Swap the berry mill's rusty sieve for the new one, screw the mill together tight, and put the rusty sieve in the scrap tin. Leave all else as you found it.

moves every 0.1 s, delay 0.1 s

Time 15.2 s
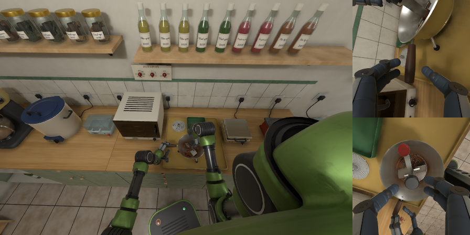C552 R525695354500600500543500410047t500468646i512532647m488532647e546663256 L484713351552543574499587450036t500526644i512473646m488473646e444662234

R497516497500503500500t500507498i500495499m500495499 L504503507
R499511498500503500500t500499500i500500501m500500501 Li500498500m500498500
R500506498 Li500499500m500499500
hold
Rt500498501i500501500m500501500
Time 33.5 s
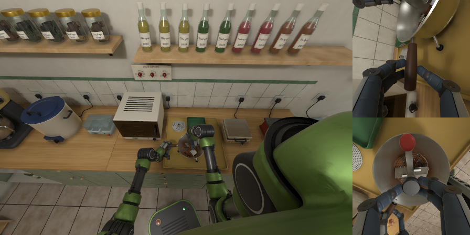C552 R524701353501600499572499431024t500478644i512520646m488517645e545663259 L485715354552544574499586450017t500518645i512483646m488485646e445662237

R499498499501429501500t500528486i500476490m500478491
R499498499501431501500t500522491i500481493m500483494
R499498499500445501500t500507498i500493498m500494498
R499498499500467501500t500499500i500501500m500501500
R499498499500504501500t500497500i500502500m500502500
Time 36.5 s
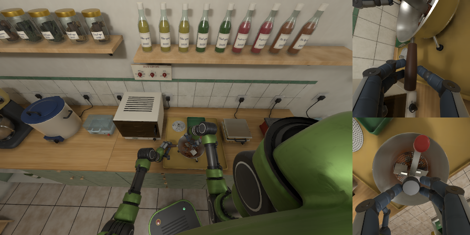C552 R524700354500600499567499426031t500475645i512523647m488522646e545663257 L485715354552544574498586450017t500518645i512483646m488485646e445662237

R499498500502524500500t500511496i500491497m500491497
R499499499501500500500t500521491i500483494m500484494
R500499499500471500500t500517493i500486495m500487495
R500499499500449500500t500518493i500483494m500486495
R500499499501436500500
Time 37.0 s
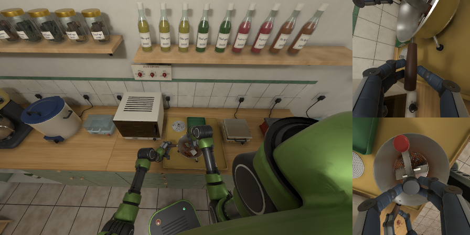C552 R524700354500600499559499419024t500478644i512521646m488518645e545663257 L485715354552544574499586450017t500518645i512483646m488485646e445662237

R499498499501431501500t500521492i500481493m500484494
R499498499501429501500t500524490i500479492m500482493
R499498499500432501500t500526488i500476491m500480492
R499498499500451501500t500525489i500477491
Rt500524490m500481493
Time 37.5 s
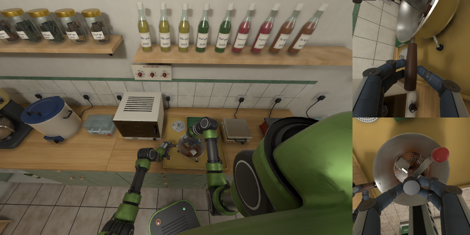C552 R524700353501600500600499503023t500479644i512521646m488518645e544663270 L485715354552544574498586450017t500518645i512483646m488485646e444662237

Rt500523490
hold
Rt500522491i500478492m500482493
hold
R499498499500496501500t500511496i500489496m500491497
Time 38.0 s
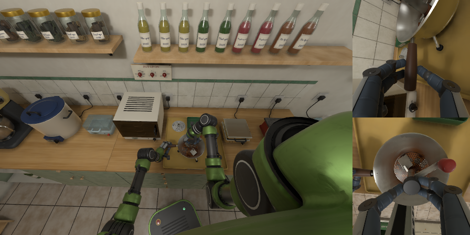C552 R524700353500600500598500517023t500479644i512521646m488518645e544663272 L485715354552544574499586450017t500518645i512483646m488485646e444662236

R499498499500490501500t500500499i500499500m500499500
R499498499500501500500t500499500i500501500m500501500
R499499499500526500500t500498500i500502500m500502500
R499499499500551500500t500497500i500503500m500502500
R500499499500564501500
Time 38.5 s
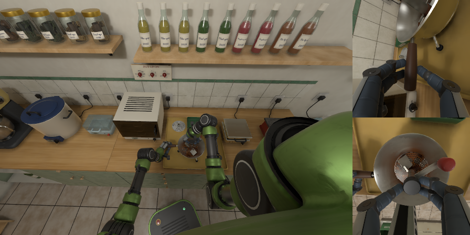C552 R524700354501600500600499497030t500476644i512524646m488521646e544663269 L485715353552544574499586450017t500518645i512483646m488485646e445662236

R500499498500569501500
R500499498501570501500t500501500
R500499499501565501500t500502501i500495500m500499500
R499498500502554500500i500495500
R499498500501535500500t500497501
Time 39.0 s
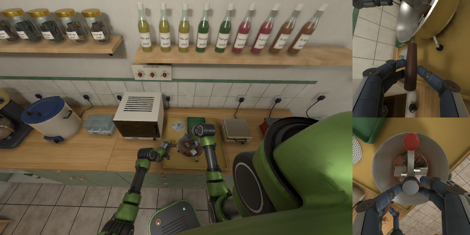C552 R524700354500600499554500416030t500475645i512522646m488521646e546663256 L485715354552544574499586450017t500518645i512483646m488485646e445662237

R499499499501512500500t500506499i500496499m500495499
R500499498500485500500t500516494i500489496m500487496
R500499498500460500500t500520493i500486495m500485495
R500499498500442500500t500514495i500489496m500490497
R499499498501433500500t500516494i500488495m500489496
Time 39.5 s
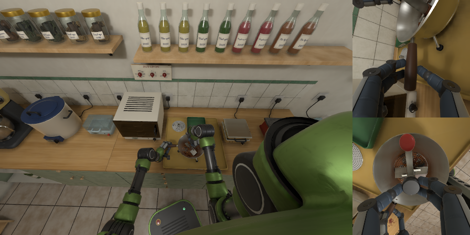C552 R524700353501600499572499431024t500477644i512520646m488517645e545663258 L485715354552544574499586450017t500518645i512483646m488485646e445662237

R499498499501430501500t500518493i500486495m500487495
R499498499501429501500
R499498499500438501500t500509497i500492498m500493498
R499498500500454501500t500499500i500499500m500499500
R499498500500485501500t500498500i500501500m500501500
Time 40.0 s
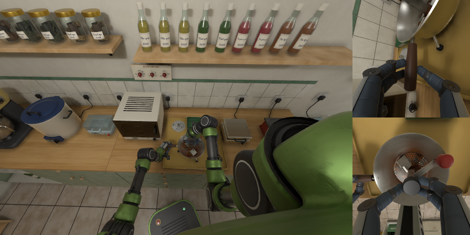C552 R524700353500600500598500517025t500478644i512521646m488519646e544663272 L485715354552544574498586450017t500518645i512483646m488485646e444662237

R499499500500521500500t500496501i500502500m500502500
R499499499500550500500t500497500
R500499499500565500500
R500499498500570501500t500501500i500501500
R500499499501571501500
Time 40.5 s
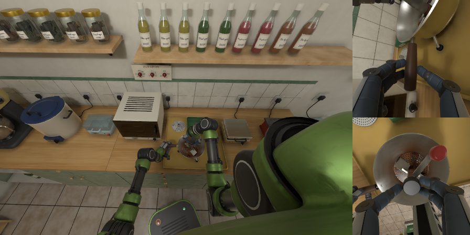C552 R524700353500600499591499458031t500474644i512523646m488521646e545663263 L485715354552544574499586450017t500518645i512483646m488485646e445662237

R499499500501565500500t500502502i500497501m500499501
R499498500502555500500t500497501i500499500m500501500
R500498500502535500500t500506499i500494499m500495499
R500498500502512500500t500520492i500484494m500484494
R500499499501485500500t500532485i500475490m500475490
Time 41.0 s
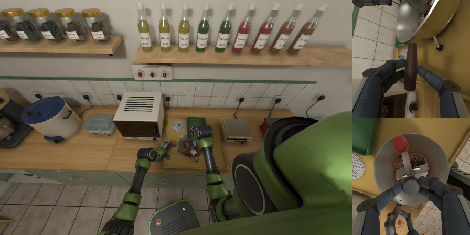C552 R524700354500600500543500410026t500477644i512521646m488519646e546663255 L485715354552544574499586450017t500518645i512483646m488485646e445662237

R500499498500460500500t500532484i500474489m500475489
R500499498500442500500t500530485m500477490
R499498499501433500500t500528487i500475490m500479491
R499498499501429501500i500476490m500480492
R499498500501429501500t500526488i500477491m500481492
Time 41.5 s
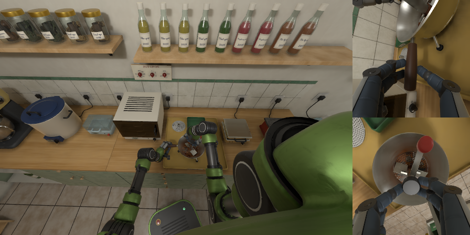C552 R524700353501600500594499465023t500478643i512520646m488516645e544663263 L485715354552544574498586450017t500518645i512483646m488485646e445662237

R499498500500437501500t500514495i500488496m500490497
R499498500500453501500t500499500i500499500m500499500
R499498499500484501500t500498500i500501500m500501500
R499498499500521501500t500497500i500502500m500502500
R499499499500549501500t500498500i500502500
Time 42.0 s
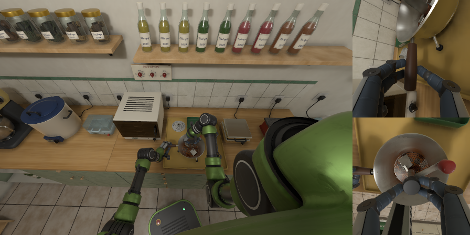C552 R524700353501600500599499513028t500476644i512523646m488520646e544663271 L485715353552544574499586450017t500518645i512483646m488485646e445662236

R499499499500564501500m500501499
R499499498500569501500
R500498498501570501500t500501500
R500498499501564501500t500501501i500496500m500500501
R499498500502554501500t500497501i500501500m500503501
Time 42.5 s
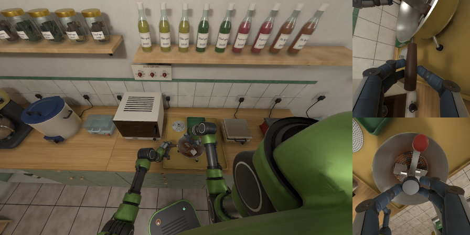C552 R524700354500600499567499426031t500474644i512524646m488521645e545663257 L485715354552544574499586450017t500518645i512483646m488485646e445662237

R499499500502535501500t500510498i500491498m500493499
R499499499501512500500t500524491i500482494m500483494
R500500498500485500500t500533484i500473489m500474489 Li500510497m500507497
R500499498500460499500m500478491
R500499498500442500500t500530485i500474489m500478491
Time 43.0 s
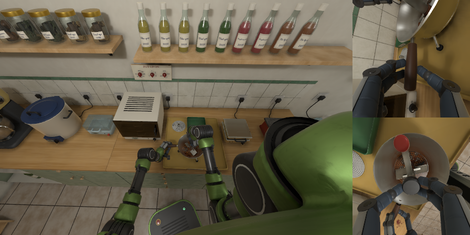C552 R524700354500600499559499419023t500478643i512520646m488517645e545663256 L485715354552544574499586450017t500518645i512483646m488485646e445662237

R500498498501433500500t500527488i500477491m500481493
R499498499501429501500t500529486i500475489m500478491
R499498499501429501500
R499498499500441501500t500528487i500475490m500478491
R499498499500463501500m500479491
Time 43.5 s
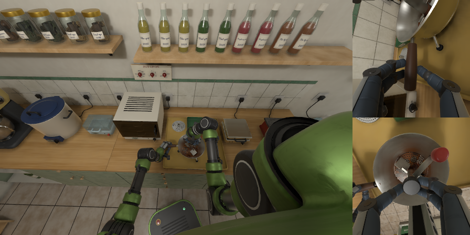C552 R524700353501600501600499503023t500479643i512520646m488517645e544663269 L485715354552544574498586450017t500518645i512483646m488485646e444662237

hold
hold
Rt500526488i500476490m500479492
hold
R499498499500499501500t500520492i500481493m500484494
R499498499500494501500t500507498i500493498m500494498
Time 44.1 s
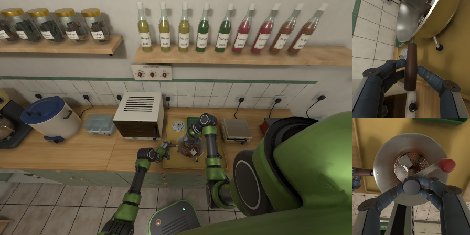C552 R524700353500600500598500518023t500479643i512520646m488517645e544663272 L485715354552544574498586450017t500518645i512483646m488485646e444662237

R499498499500493501500t500499500i500501500m500501500
R499499499500513500500t500498500i500502500m500502500
R499499499500539500500t500497500i500503500m500503500
R500499499500559500500
R500499498500568501500
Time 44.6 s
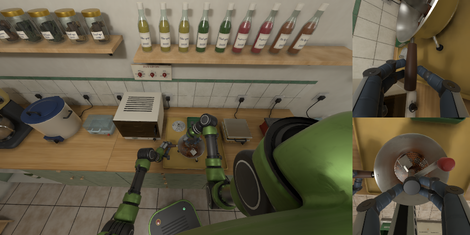C552 R524700354500600500600500498030t500475644i512524646m488521646e544663267 L485715353552544574499586450017t500518645i512483646m488485646e445662236

R500499498500571501500
R500499499501569501500t500501502i500497501m500499501
R499499500501560501500i500496500
R499498500502546501500t500497501
R499498500502523500500t500506498i500496498m500496499
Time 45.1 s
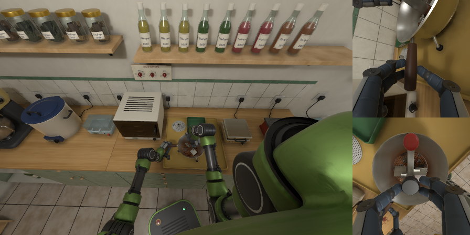C552 R524700354500600499555499416030t500474646i512522647m488521646e546663256 L485715354552544574498586450017t500518645i512483646m488485646e445662237

R500499499501500500500t500518493i500488495m500487495
R500499498500472500500t500529487i500479492m500479491
R500499498500450500500t500530485i500476490m500478490
R500499498500436500500t500531485i500474490m500478491
R499498499501430500500
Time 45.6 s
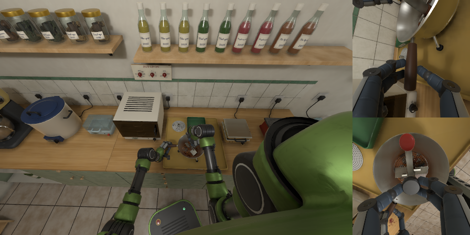C552 R524700353500600499572499431023t500478643i512520645m488516645e545663259 L485715354552544574498586450017t500518645i512483646m488485646e445662237

R499498499501429501500i500474489
R499498499501431501500t500523491i500480493m500483494
R499498499500445501500t500508498i500492498m500494498
R499498499500466501500t500499500i500501500m500500499
R499498499500502501500t500498500i500502500m500501500
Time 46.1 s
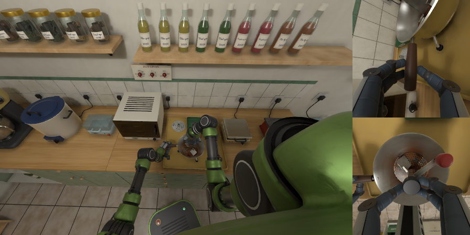C552 R524700353501600501599499516024t500478644i512521646m488518645e544663272 L485715354552544574498586450017t500518645i512483646m488485646e444662237

R499498499500536501500t500497500i500502500m500502500
R499499499500558501500
R499499498500567501500m500500499
R500499499500570501500
R500499499501569501500t500501501i500497500m500500501
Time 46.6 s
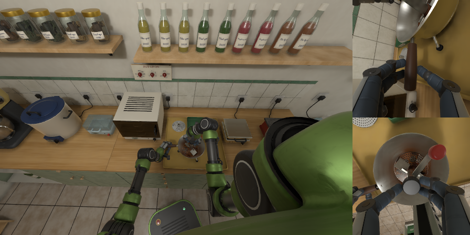C552 R524700353501600499591499458030t500475644i512524646m488520645e545663261 L485715354552544574498586450017t500518645i512483646m488485646e445662237

R500499500501560501500t500503500m500499500
R499498500502546501500t500516495i500487496m500489497
R499498500501523501500t500528487i500478492m500479492
R499499498501499500500t500528487i500478491m500480492
R500498498500472500500m500481492
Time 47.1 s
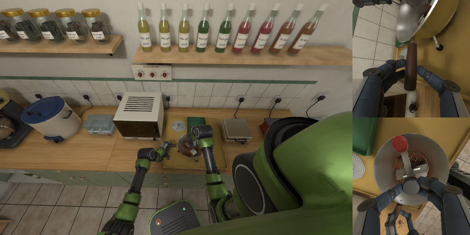C552 R524700354499600500543500410024t500478643i512520645m488517645e546663255 L485715354552544574498586450017t500518645i512483646m488485646e445662237

R500498498500450499500t500528488i500477491m500479492
R500498498501436500500
R499498498501430501500t500530485i500475489m500477490
R499498499501429501500m500477490
R499498499500432501500t500523490i500481493m500483493
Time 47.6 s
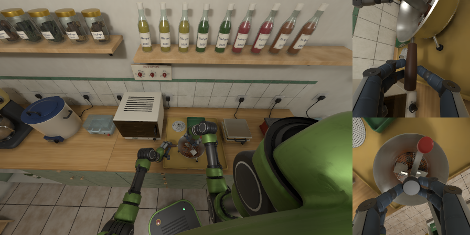C552 R524700353501600500594499466023t500479643i512520645m488517645e544663265 L485715354552544574498586450017t500518645i512483646m488485646e445662237

R499498499500446501500t500508497i500493498m500494498
R499498499500467501500t500499500i500501500m500501500
R499498499500503501500t500498500i500502500m500502500
R499498499500536501500t500497500i500502500m500502500
R499499499500559501500
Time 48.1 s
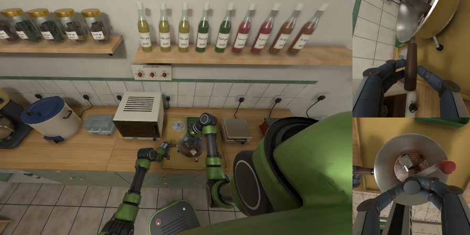C552 R524700353500600500599500514028t500476644i512523646m488520645e544663270 L485715353552544574498586450017t500518645i512483646m488485646e445662236

R500499498500568501500t500498500
R500499498500571501500t500499500
R500499499500569501500t500500502i500497501m500499501
R499499500501560501500t500501502
R499499500502546500500t500501501i500499500m500500501
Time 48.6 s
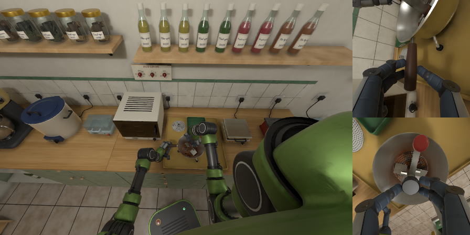C552 R524700354500600499567499426031t500474644i512523646m488521646e545663257 L485715354552544574498586450017t500518645i512483646m488485646e445662237

R499498500502523500500t500512496i500492497m500492497 Lm500506498
R499499499501500500500t500523490i500482493m500483493
R500499498500472500500t500518493i500485495m500486495
R500498498500450499500i500485495
R500498498501436500500t500519493i500483494m500487496
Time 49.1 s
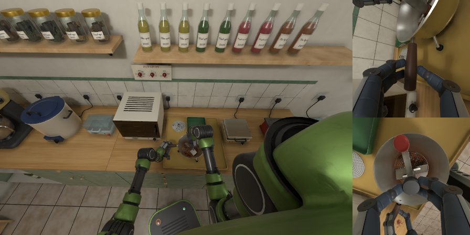C552 R524700354500600499559499419024t500478644i512521646m488517645e545663257 L485715354552544574498586450017t500518645i512483646m488485646e445662237

R499498499501431500500t500522490i500481492m500485494
R499498499501429501500t500525489i500478491m500482493
R499498499500433501500t500526487i500477490m500481492
R499497499500452501500t500529486i500473489m500477491
R499497499500474501500
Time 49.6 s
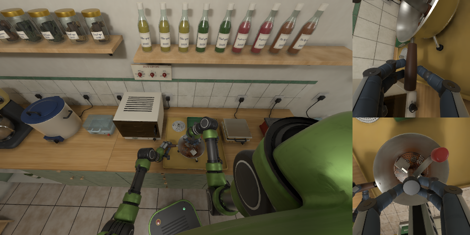C552 R524700353501600500600499504023t500479643i512521646m488517645e544663270 L485715354552544574498586450017t500518645i512483646m488485646e444662237

hold
hold
Rt500527488m500479491
Rt500526488i500474489
R499498499500497501500t500514495i500486495m500489496
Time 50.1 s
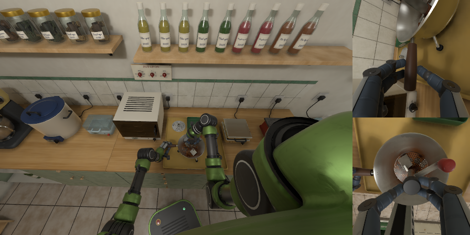C552 R524700353500600500598500518023t500479643i512521646m488517645e544663272 L485715354552544574499586450017t500518645i512483646m488485646e444662236

R499498499500491501500t500500499i500499500m500499500
R499498499500501500500t500499500i500501500m500501500
R499498500500527500500t500498500i500502500m500502500
R499499499499551500500t500498500i500502500m500502500
R500499499500565501500i500502500
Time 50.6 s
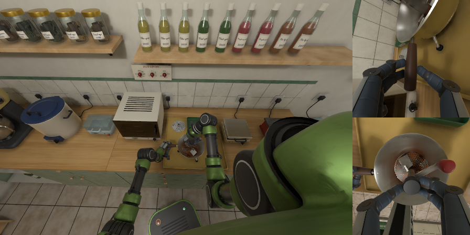C552 R524700353500600500600500506029t500476644i512523646m488520646e544663269 L485715353552544574499586450017t500518645i512483646m488485646e445662236

R500499498500569501500
R500499499501570501500
R500498500501565500500t500497502m500501501
R500498500502555500500t500510498i500490498m500491498
R499498500502535500500t500523491i500480493m500481493
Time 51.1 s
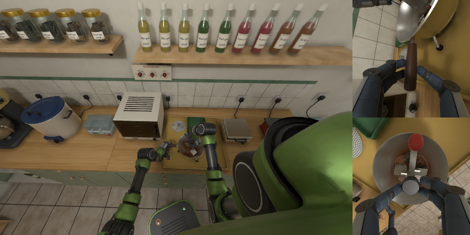C552 R524700354500600499560499420033t500473644i512525646m488521646e546663256 L485715354552544574499586450017t500518645i512483646m488485646e445662237

R499499499501512501500t500533484i500473489m500474488
R500499498500485500500t500530485i500477490m500477489
R500499498500460500500t500530486i500476491m500476490
R500498498500442500500
R499498498501433500500
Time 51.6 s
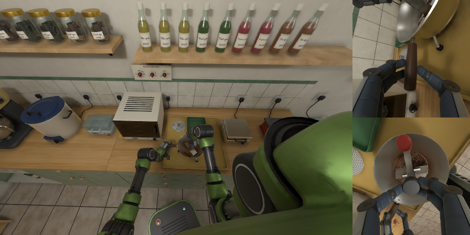C552 R524700354500600499565499424023t500478643i512520645m488517645e545663258 L485715354552544574498586450017t500518645i512483646m488485646e445662237

R499498499501429501500
R499498499501429501500
R499498499500438501500t500515495i500487496m500487496
R499498499500454501500t500499500i500499500m500499500
R499498499500484501500t500498500i500501500m500501500
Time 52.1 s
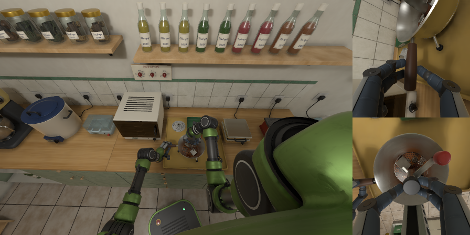C552 R524700353501600500599499512024t500478643i512520646m488518646e544663272 L485715354552544574498586450017t500518645i512483646m488485646e444662237

R499499499500521501500t500497500i500502500m500502500
R499499499500550501500m500501499
R500499499500565500500
R500499498500570501500t500499500i500500499
R500499499500571501500t500500499
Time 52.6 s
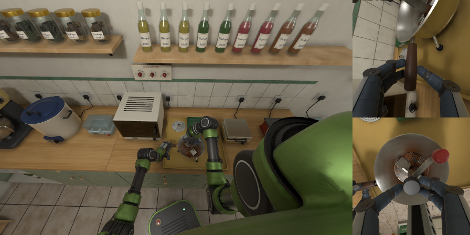C552 R524700354501600499595499468030t500475643i512523646m488520646e544663262 L485715354552544574499586450017t500518645i512483646m488485646e445662237

R499499499501565501500t500501502i500497501m500500501
R499499500502555500500t500503501i500498500m500498500
R499499500502535500500t500516496i500487497m500488497
R499499500501512500500t500528487i500479491m500478491
R500499499501485500500t500530485i500475490m500477490
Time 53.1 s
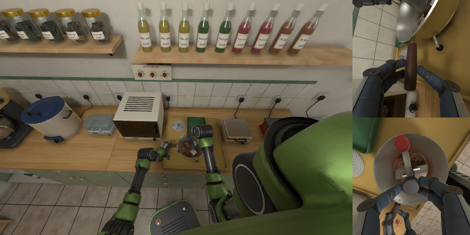C552 R524700354500600500544500410025t500477644i512521646m488518645e546663255 L485715354552544574499586450017t500518645i512482646m488485646e445662237

R500498499500460500500t500529487i500475490m500478491
R500498498501442500500t500522491i500479493m500483494
R500498499501433500500t500521492i500480493m500484495
R499498499501430501500t500524490i500478492m500482493
R499498499500429501500t500526489i500476491m500480492
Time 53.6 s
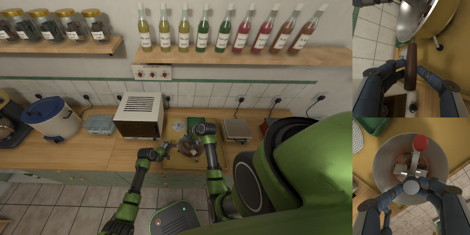C552 R524700353501600500590499456023t500478644i512520646m488517645e544663263 L485715354552544574498586450017t500518645i512483646m488485646e445662237

R499498499500437502500t500514495i500487496m500490496
R499498499500453502500t500499500i500499500m500499500
R499498499500484501500t500498500i500501500m500501500
R499498499500521501500t500497500i500502500m500502500
R499499499500549500500t500497500i500502500m500502500
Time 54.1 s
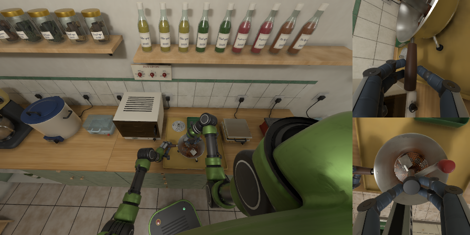C552 R524700353500600500598500519028t500476644i512523646m488519646e544663271 L485715353552544574499586450017t500518645i512483646m488485646e444662236

R499499499500564501500t500498500
R499499498500569501500
R500498499500571501500t500502500
R500498499501565501500t500502501i500495500m500497500
R499498500502554501500t500497501
